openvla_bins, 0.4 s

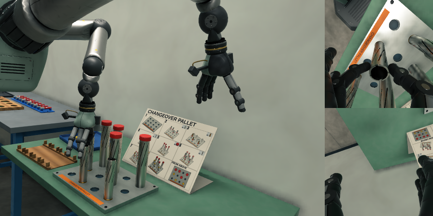R 175 -20 790, 17 91 37, -56 -22 80, 126, tips 0 -75 145, 23 74 147, 0 74 147, -23 74 147. L -301 153 1029, -12 98 16, 19 -14 97, 29, tips 0 25 144, 23 -78 145, 0 -22 146, -23 -78 146. Base. Camera 524, 12 -98 -18

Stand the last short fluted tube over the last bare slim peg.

128 128 128 128 128 128 255 128 128 128 128 128 128 128 128 128 128 128 128 131 104 126 128 128 128 90 128 136 128 128 119 124 128 119 128 128 119 123 128 128 128
